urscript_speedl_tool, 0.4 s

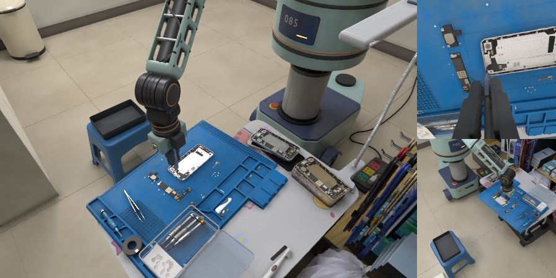R -99 599 494, 7 100 -6, 64 0 77, 10. Camera 1083, -1 71 70, 100 1 0

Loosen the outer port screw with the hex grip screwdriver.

speedl(in_tool([-0.004, 0.009, 0.001, 0.18, 0.00, 2.00]), a=5)
rq_move(255)
